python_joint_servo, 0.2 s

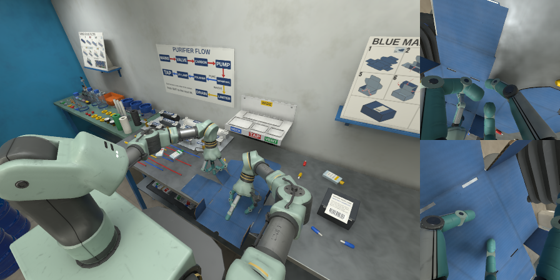R joints 76 7 -98 60 -111 113 75, 462 -25 23, -48 1 -88, -45 86 25, 115, tips 0 -38 142, 97 56 127, -38 25 142. L joints 77 27 -84 63 -119 106 49, 569 171 61, -19 -19 -96, 66 71 -27, 11, tips 0 -2 145, 16 -10 108, -16 -10 108. Torso joints 393. Base. Camera 22 -253 784, 63 50 -59, 57 -82 -8
right.servo_j([1.332, 0.117, -1.704, 1.047, -1.938, 1.965, 1.304])
right.gripper.move(0.115)
right.move_thumb(0.000, -0.038, 0.142)
right.move_index(0.097, 0.056, 0.127)
right.move_middle(-0.038, 0.025, 0.142)
left.servo_j([1.338, 0.467, -1.466, 1.099, -2.071, 1.844, 0.847])
left.gripper.move(0.011)
left.move_thumb(0.000, -0.002, 0.145)
left.move_index(0.016, -0.010, 0.108)
left.move_middle(-0.016, -0.010, 0.108)
torso.move(0.393)
base.move(0.000, 0.000, 0.000)

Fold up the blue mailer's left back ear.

right.servo_j([1.312, 0.097, -1.726, 1.009, -1.939, 1.972, 1.280])
right.gripper.move(0.125)
right.move_thumb(0.000, -0.040, 0.144)
right.move_index(0.098, 0.056, 0.127)
right.move_middle(-0.054, 0.023, 0.145)
left.servo_j([1.240, 0.535, -1.366, 1.102, -2.077, 1.709, 1.024])
left.gripper.move(0.012)
left.move_thumb(0.000, -0.004, 0.145)
left.move_index(0.016, -0.009, 0.108)
base.move(0.000, 0.000, 0.001)
